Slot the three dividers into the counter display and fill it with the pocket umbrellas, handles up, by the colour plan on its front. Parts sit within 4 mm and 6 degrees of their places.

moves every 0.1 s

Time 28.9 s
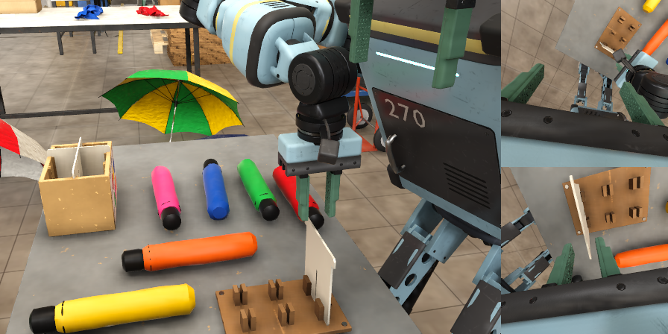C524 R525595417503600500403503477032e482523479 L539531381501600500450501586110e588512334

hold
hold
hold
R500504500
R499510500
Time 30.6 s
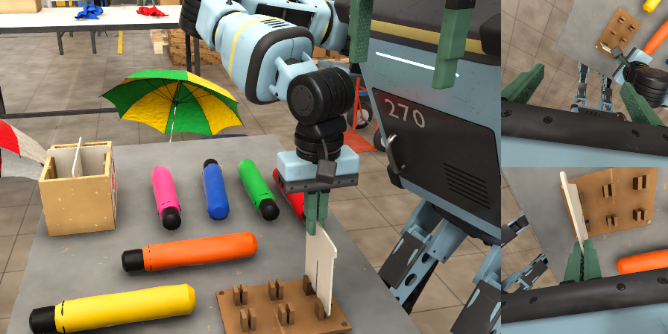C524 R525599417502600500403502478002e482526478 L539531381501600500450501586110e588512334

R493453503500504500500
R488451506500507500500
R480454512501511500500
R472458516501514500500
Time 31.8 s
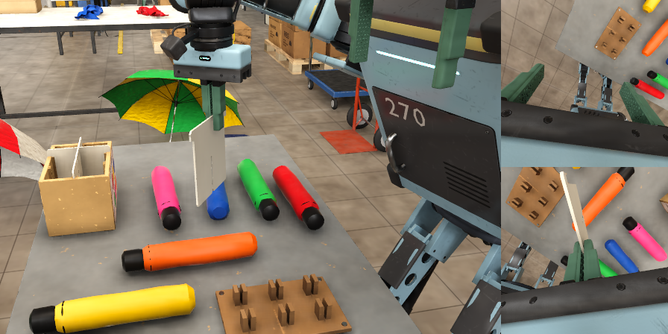C524 R483568442502600499408502539002e477513519 L539531381501600500450500586110e588512334

R455500527500518501500e501504527
R455500527500517501500e502503524
R456500526500517501500e502504521
R455500527500518501500
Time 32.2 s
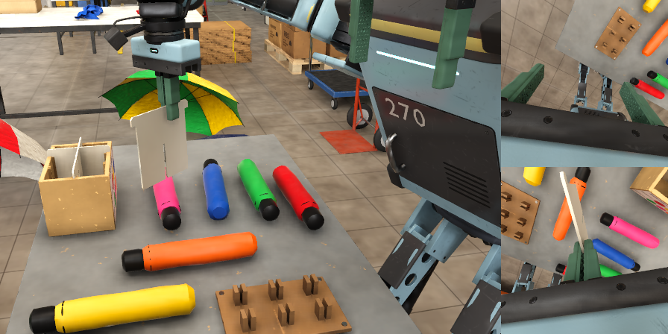C524 R464568454501600499422502562002e477515530 L539531381501600500450500586110e588512334

R455500527501518500500
R455501527501517500500
R455500526500517501500
R456500527500517501500
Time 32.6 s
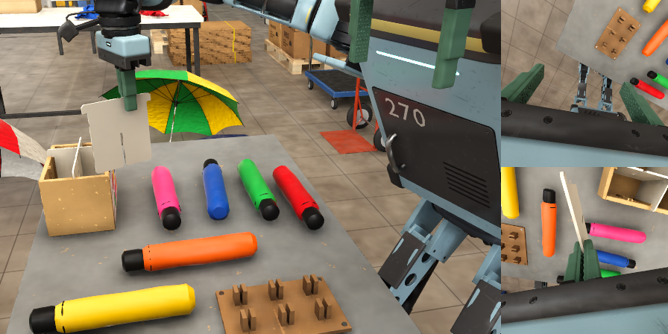C524 R444568466501600498441502581002e477518535 L539531381501600500450500586110e588512334

R456500527501517501500e500502501
R456500526501518501500e500500497
R461499523500518501500
R467500519500516501500
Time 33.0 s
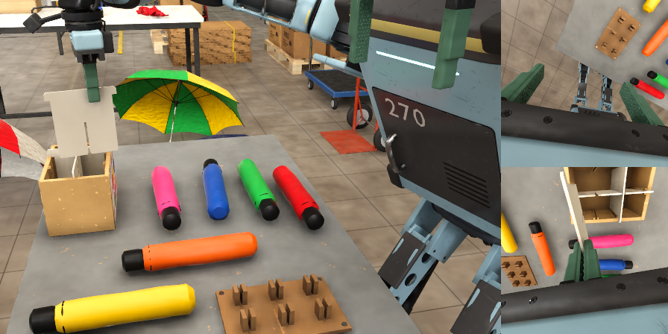C524 R425568477501600498465502594002e477520534 L539532381501600500450501586110e588512334

R477502513501512501500
R486503508501508501500
R494502503500504500500
hold
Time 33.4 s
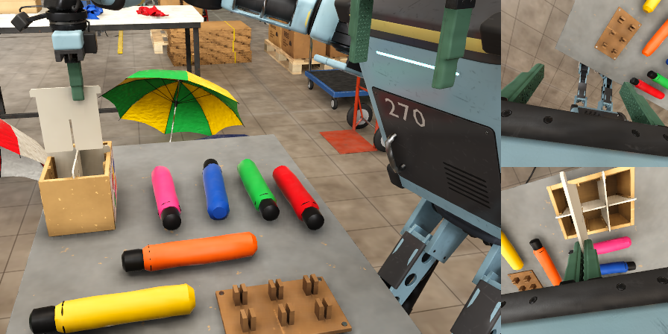C524 R418569481501600499478501598002e476521531 L539531381501600500450501586110e588512334

hold
hold
R500500500
R500503500500500501500
R500508500
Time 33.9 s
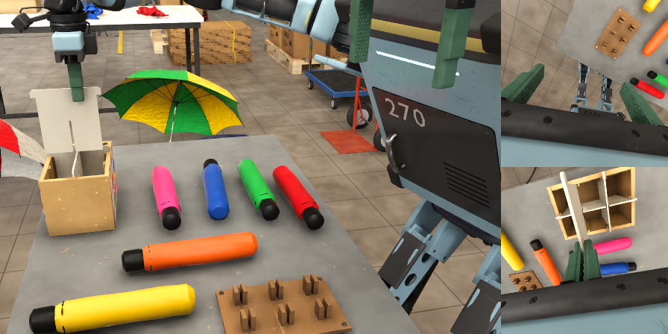C524 R418570481500600499478501598002e476521532 L539531381501600500450501586110e588512334

R500511500
R500511500
R500510500
R500511500
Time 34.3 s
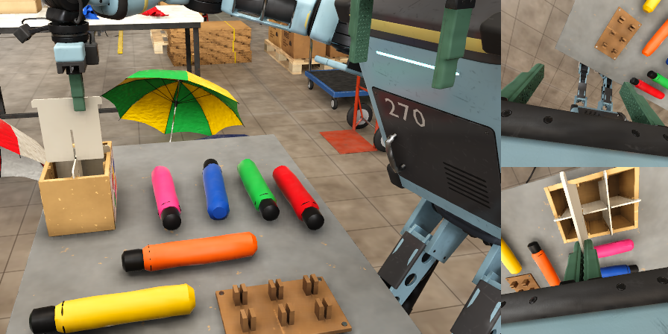C524 R418575481500600499478501598002e476523532 L539531381501600500450501586110e588512334

R500513500
R500514500
R500519500
R500526500
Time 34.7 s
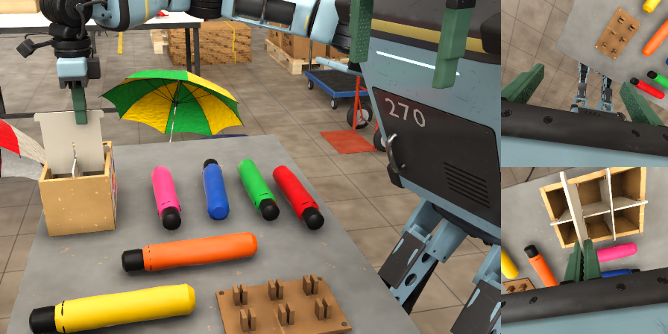C524 R418582481500600499478501598002e475526533 L539531381501600500450500586110e588512334

R499533500
R499535500
R500534500e498511499
R500531499
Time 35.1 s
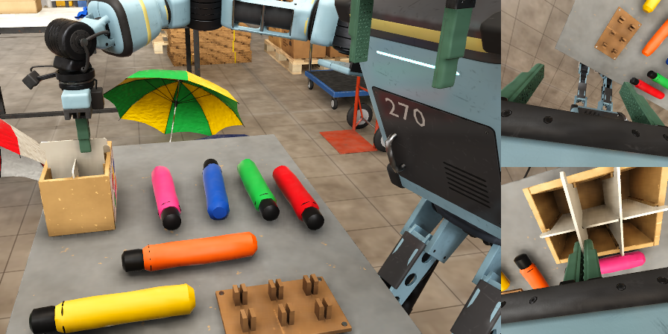C524 R418597481500600499478501598002e474531533 L539531381501600500450500586110e588512334

R500526499
R499518500
R500510500
R500506500
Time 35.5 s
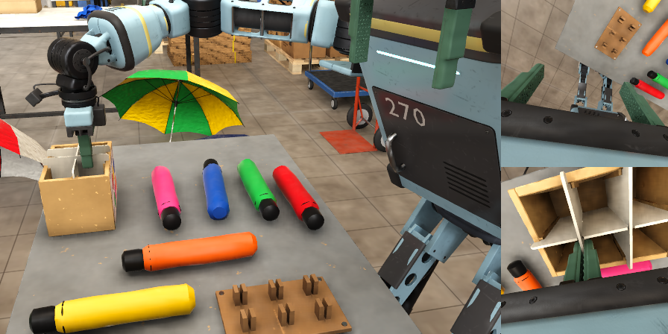C524 R418604481500600499478501598002e474535532 L539531381501600500450501586110e588512334

R500504500
hold
hold
hold
R500500500500500500514
